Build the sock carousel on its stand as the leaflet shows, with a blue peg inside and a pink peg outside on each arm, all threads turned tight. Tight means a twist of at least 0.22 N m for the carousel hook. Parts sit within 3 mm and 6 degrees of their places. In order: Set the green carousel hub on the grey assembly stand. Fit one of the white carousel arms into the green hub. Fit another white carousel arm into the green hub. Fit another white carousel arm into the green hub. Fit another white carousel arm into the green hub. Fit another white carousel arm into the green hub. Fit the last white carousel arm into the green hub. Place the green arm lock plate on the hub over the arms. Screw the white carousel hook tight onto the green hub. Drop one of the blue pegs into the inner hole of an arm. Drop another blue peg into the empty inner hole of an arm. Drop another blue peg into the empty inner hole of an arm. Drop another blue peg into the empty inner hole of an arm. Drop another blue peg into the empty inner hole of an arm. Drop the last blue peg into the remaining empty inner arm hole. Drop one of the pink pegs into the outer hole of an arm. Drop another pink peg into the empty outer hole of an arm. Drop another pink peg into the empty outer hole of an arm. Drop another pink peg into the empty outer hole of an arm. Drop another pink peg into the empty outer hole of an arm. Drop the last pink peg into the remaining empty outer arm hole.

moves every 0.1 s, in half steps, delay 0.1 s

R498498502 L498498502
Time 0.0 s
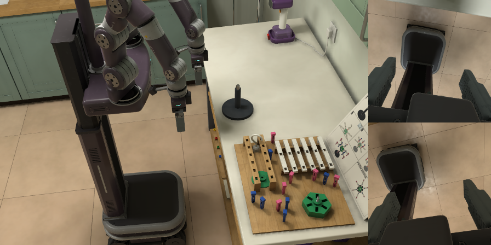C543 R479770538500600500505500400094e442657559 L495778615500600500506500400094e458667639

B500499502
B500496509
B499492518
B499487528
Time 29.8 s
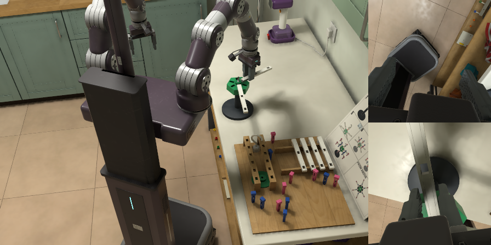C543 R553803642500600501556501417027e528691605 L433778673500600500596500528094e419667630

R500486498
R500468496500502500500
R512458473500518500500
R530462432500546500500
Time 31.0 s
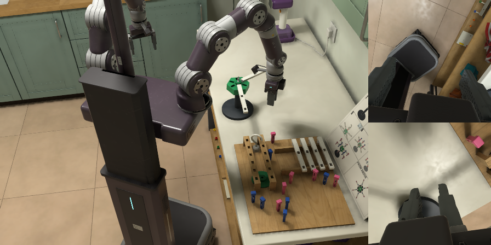C543 R576809595500600501445501417027e547689579 L433778673500600500596500528094e419667630

R555544385496584498500
R555544385498582500500
R550546391498578500500
R546548398498572498500
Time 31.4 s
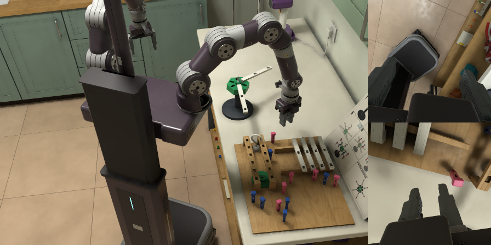C543 R589820569499600501405500468027e558698564 L434778673500600500596500528094e419667630

R537544418498558498500
R525536443498540498500
R514524469498522498500
R505512488498510498500
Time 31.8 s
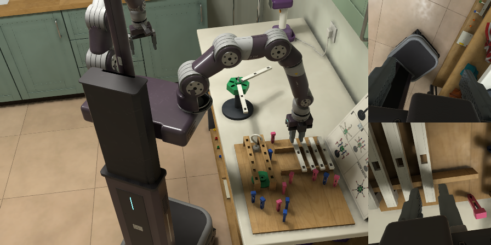C543 R594826558500600500400500493027e563706556 L434778673500600500596500528094e419667630

R498502496
hold
hold
hold
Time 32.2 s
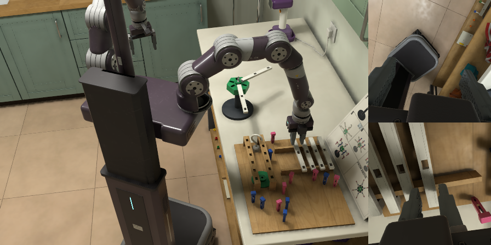C543 R594827558500600500400500494027e563706556 L434778673500600500596500528094e419667630

R498514500
R498530500
R498534500
R498528498
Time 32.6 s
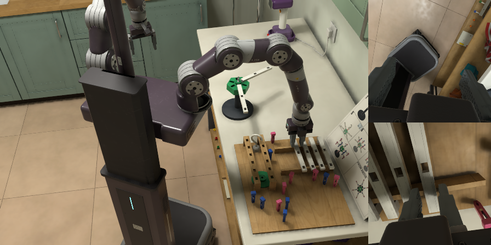C543 R594832558500600500400500494027e564711556 L434778673500600500596500528094e419667630

R498514498
hold
hold
R498498500500500500473
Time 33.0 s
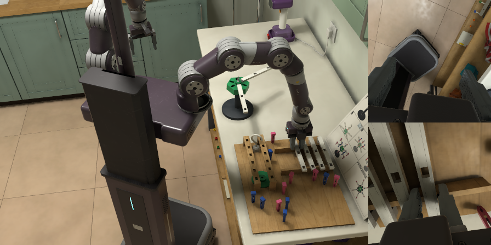C543 R594834558500600500400500493027e565713556 L434778673500600500596500528094e419667630

R498498500
hold
hold
hold
hold
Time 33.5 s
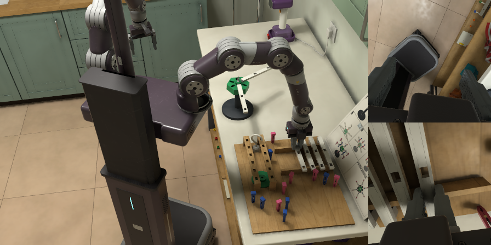C543 R594834558500600500400500493017e565713556 L434778673500600500596500528094e419667630

R498478498
R498458500500498500500
R492442508500492500500
R485434521500480500500
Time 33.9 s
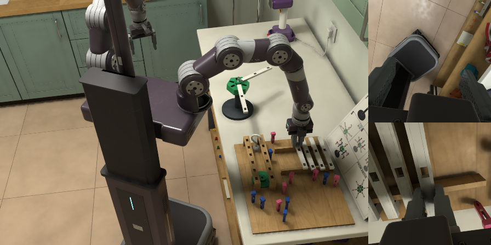C543 R594827559500600500400500491017e563706556 L434778673500600500596500528094e419667630

R467430550500450500500
R450430577500422502500e467430554 Le500502500
R439436595500406502500
R436440599500400502500
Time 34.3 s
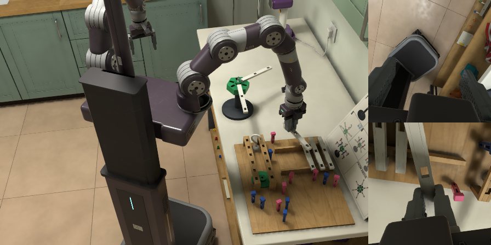C543 R585813573501600499416501445017e555692566 L434778673500600500596500528094e419668630

R436444599500398502500
R436444599502400502500
R436446601502400502500
R436446601502398502500
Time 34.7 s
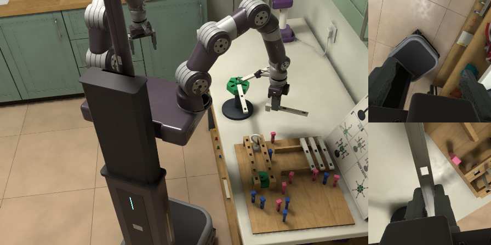C543 R572802594502600499474500403017e543682579 L434778673500600500596500528094e419668630

R436444601500398502500
R436444601500400502500
R436446601502400504500
R438448601502398504500
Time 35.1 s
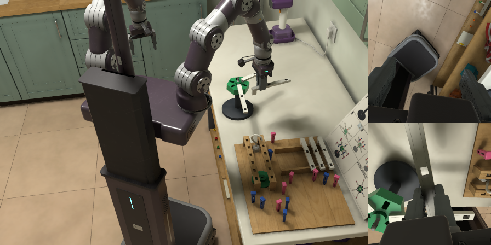C543 R559790615501600500545499411017e530675588 L433778673500600500596500528094e419668630

R438452599502398502500
R438458601502398500500
R436476601502398502500
R438498597500402502500
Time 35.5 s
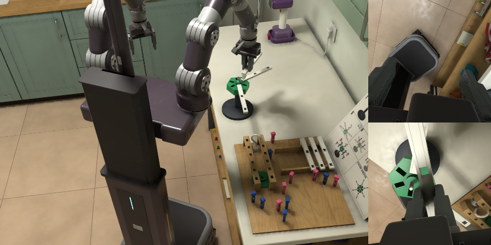C543 R545782639501600500596499473017e520674595 L433778673500600500596500528094e419667630

R451530579502420500500
R465554558502444500500
R480558529502470500500
R493546510502488500500
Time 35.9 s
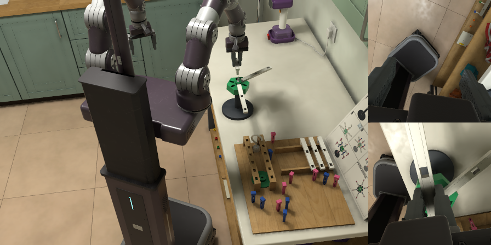C543 R539791649501600499600499506017e518683606 L433778673500600500596500528094e419667630

R498526500
hold
hold
hold
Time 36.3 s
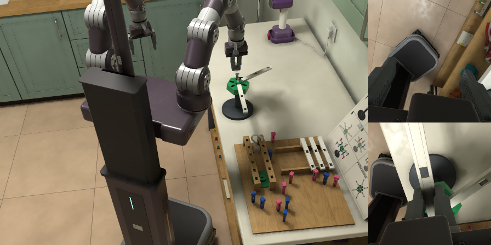C543 R538795649501600500600499508017e518685607 L433778673500600500596500528094e419667630

R500500500502500502500
R502502500
R502504498502500502500
R500504498
R498508498
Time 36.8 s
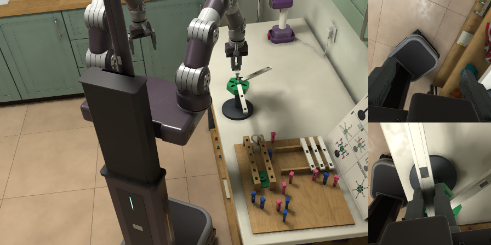C543 R539796649499600501600501508017e519685607 L433778673500600500596500528094e419667630

R498514498
R498522498
R500524498
R500522498
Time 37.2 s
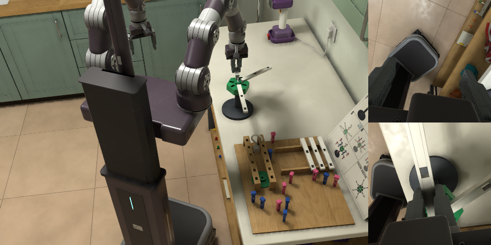C543 R539799649499600501600501508017e520688609 L433778673500600500596500528094e419667630

R498518498
R498510498
hold
hold
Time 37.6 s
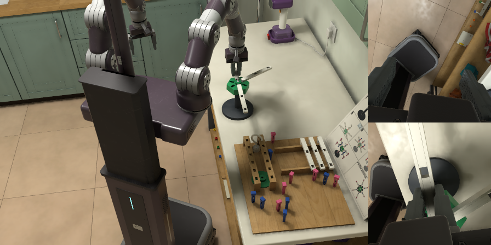C543 R539803649499600501600501508017e520690610 L433778673500600500596500528094e419667630

hold
R500498498500500500510
hold
hold
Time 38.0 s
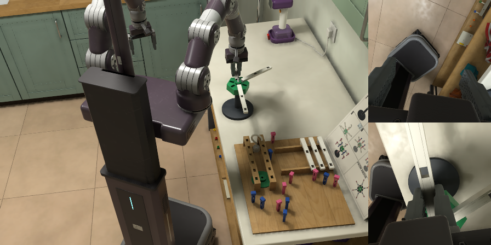C543 R539803649499600501600501508027e520690610 L433778673500600500596500528094e419667630

hold
hold
R500484498
R504464496
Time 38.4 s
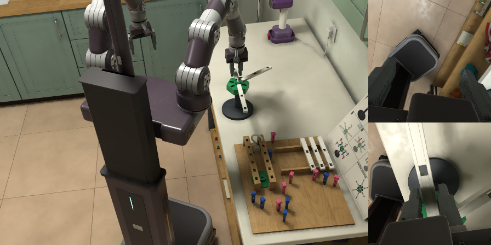C543 R539803649499600501600501508027e520689609 L433778673500600500596500528094e419667630

R531456480
R571466452
R598480431
R609492420
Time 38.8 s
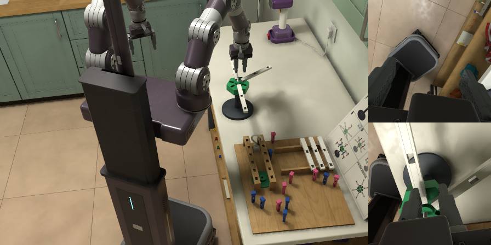C543 R549795643499600502600501508027e526685602 L433778673500600500596500528094e419667630

R607510412
R601528408
R594538403
R586542397498502498500
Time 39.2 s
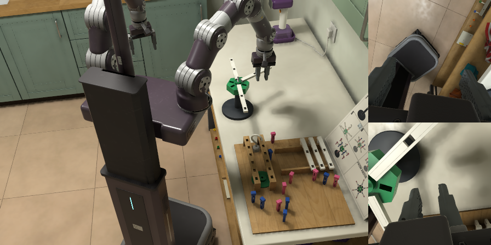C543 R573800623498600502600502508027e540688592 L433778673500600500596500528094e419667630

R580544392
R572546388
R567544384498500496500
R561544379
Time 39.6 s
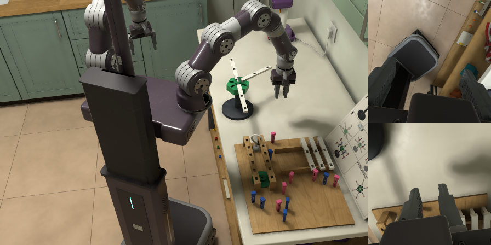C543 R588808603498600502600501507027e553695580 L434778673500600500596500528094e419667630

R553542377
R545544374
R539544378
R531548386
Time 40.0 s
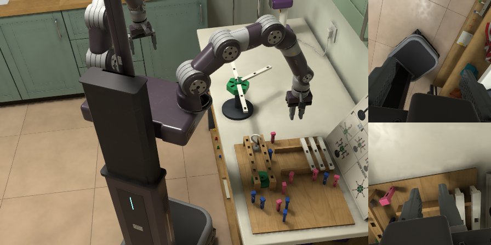C543 R599817577499600501600501507027e562703565 L434778673500600500596500528094e419667630

R521544407
R512536435
R504522464
R499508486
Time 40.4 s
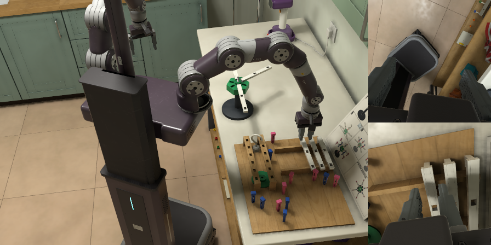C543 R603826560499600501600500507027e565710556 L434778672500600500596500528094e419668630

R498500496498500498500
hold
hold
R498508498
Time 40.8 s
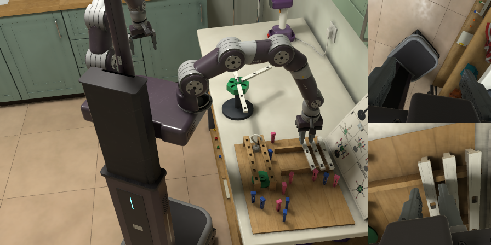C543 R603827559500600500600500507027e565710556 L434778673500600500596500528094e419668630

R496524498
R496534500
R496532500
R498518500
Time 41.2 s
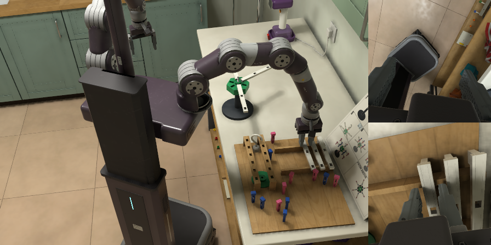C543 R603832559500600500600500507027e567716556 L434778673500600500596500528094e419668630

R496506498
hold
R498498500500500500473
hold
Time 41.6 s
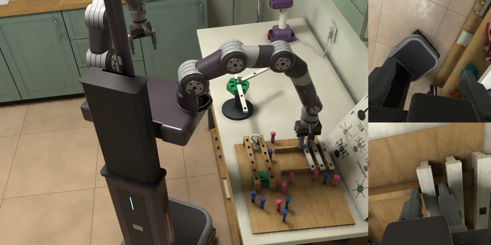C543 R603834559500600500600500507024e567717556 L434778673500600500596500528094e419668630

R498498500
hold
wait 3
R498494498
R498478498
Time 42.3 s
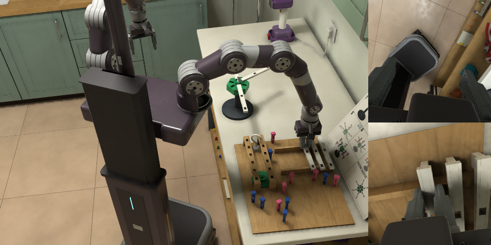C543 R603834559500600500600500507017e567717556 L434778673500600500596500528094e419668630

R498458500
R492438506500502500500
R481428513500506500500
R454424535500518500500
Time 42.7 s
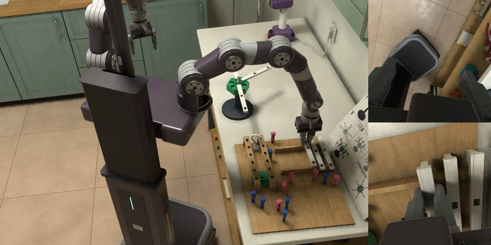C543 R602823560501600500600499505017e564706557 L434778673500600500596500528094e419668630

R426428560500528502500
R410434575500534502500
R405440581500536502500
R403444581500536502500
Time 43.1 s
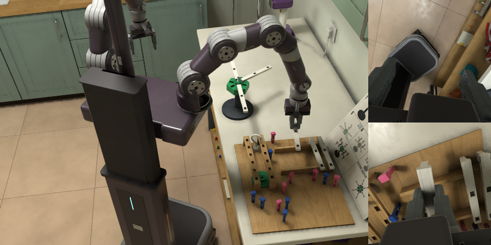C543 R585809575502600499598498482017e553690567 L433778673500600500596500528094e419668630

R403446579502536502500
R403446579502536502500
R403446581502536502500
R403448581502536502500
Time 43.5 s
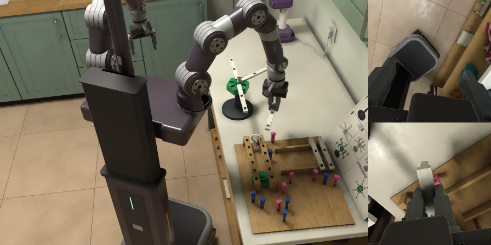C543 R568799589502600499592498460017e537678577 L434778673500600500596500528094e419668630

R403450583502538502500
R403454583502538504500
R401456583502538504500
R401460583502538502500
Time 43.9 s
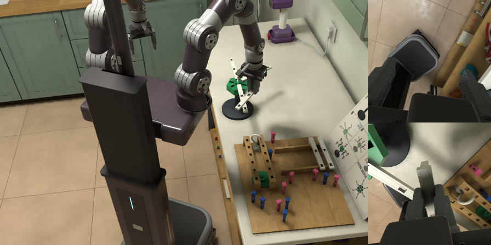C543 R546788609501600499575499434017e521670583 L433778673500600500596500528094e419668630

R403470583502536502500
R418502569502530504500
R437536551502524504500
R466550528502514502500
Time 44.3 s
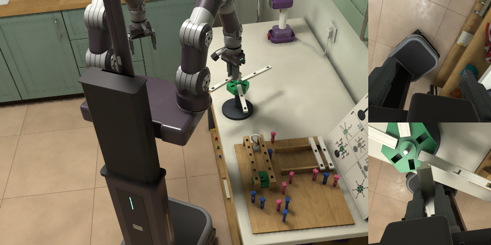C543 R530787622501600499560499420017e512671592 L433778673500600500596500528094e419668630

R487546509
R498526500
hold
hold
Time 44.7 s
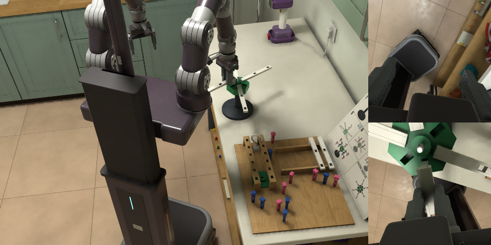C543 R527795625500600500557500418017e513675596 L433778673500600500596500528094e419667630

hold
R498502500
R496506500
R496506500
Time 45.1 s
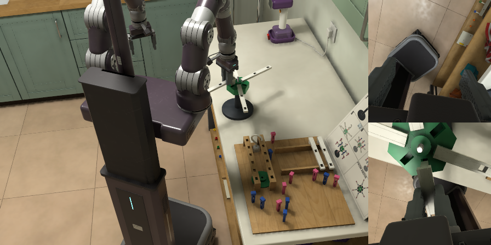C543 R527795625500600500557500418017e513675596 L433778673500600500596500528094e419668630

R498504498
R500508498
R500516498
R500522498
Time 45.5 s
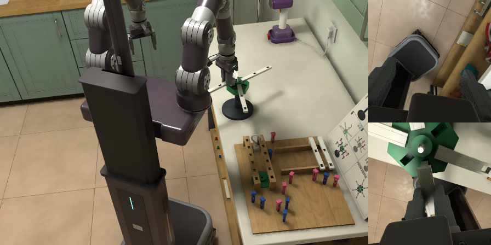C543 R527797625500600500557500418017e514677598 L433778673500600500596500528094e419667630

R500524498502500498500
R498522498
R498518498e507512518 Le500502500
R498510498500500500500
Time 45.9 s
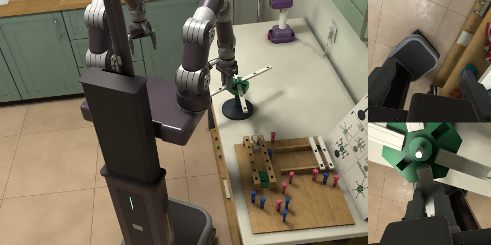C543 R527803625501600501557500418017e515680601 L433778673500600500596500528094e419668630

hold
hold
R500498498
R500498498500500500510
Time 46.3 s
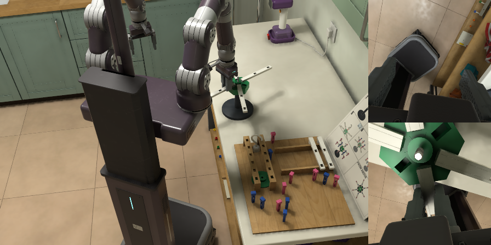C543 R527803625501600500557500418019e515681601 L433778673500600500596500528094e419668630

hold
R500496498
R500478498
R506460492500506500500
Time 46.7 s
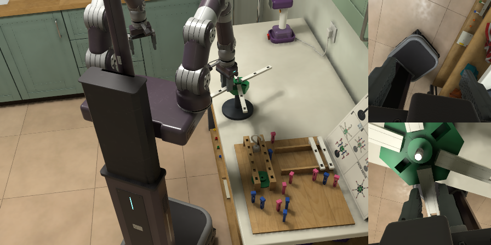C543 R527802625501600500557500418027e515679600 L433778673500600500596500528094e419668630

R536458468500528500500
R571466442500552500500
R594480425500566500500
R605494420500574500500
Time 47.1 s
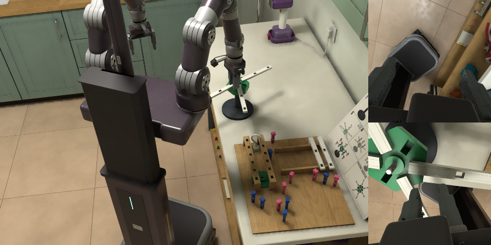C543 R540795615500600501528501404027e522674591 L433778673500600500596500528094e419668630

R605510418498576500500
R603520418498576500500
R601532420498574500500
R601542420498572498500
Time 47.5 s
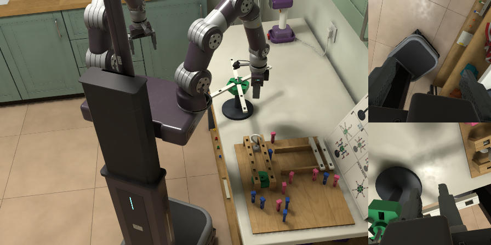C543 R562799599499600501475501403027e537678581 L433778673500600500596500528094e419668630

R599548419498572498500
R599548421498572498500
R599548421496572498500
R601548422496572498500
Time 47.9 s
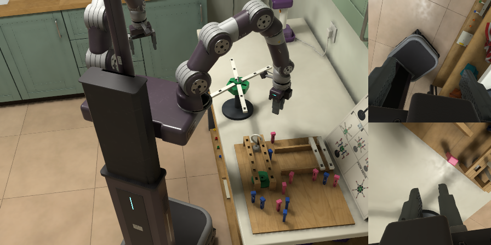C543 R583809582499600500430499429027e552690571 L434778673500600500596500528094e419668630

R601548422498572498500
R598548423498570496500
R590550427498566496500
R580550436498558496500
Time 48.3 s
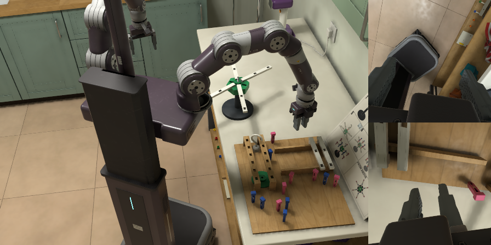C543 R605821565499600500403499477027e563705561 L434778673500600500596500528094e419668630

R559544453498542496500
R536534470498526498500
R515518485500514498500
hold
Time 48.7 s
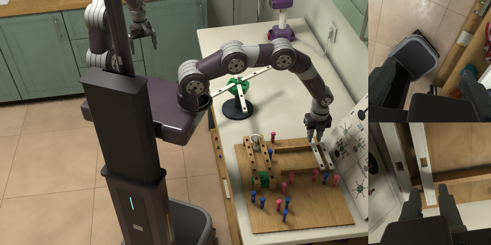C543 R612827560499600500400499493027e568715556 L434778673500600500596500528094e419668630

hold
R498498500
hold
hold
hold
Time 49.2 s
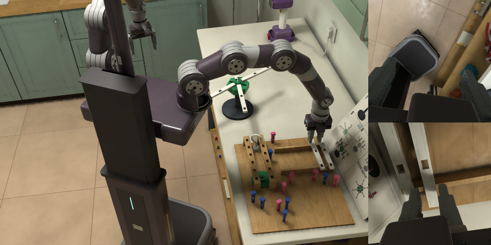C543 R612827560499600500400499494027e568716556 L434778673500600500596500528094e419668630

R498498500
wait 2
R498514500
R496530500
R496534500
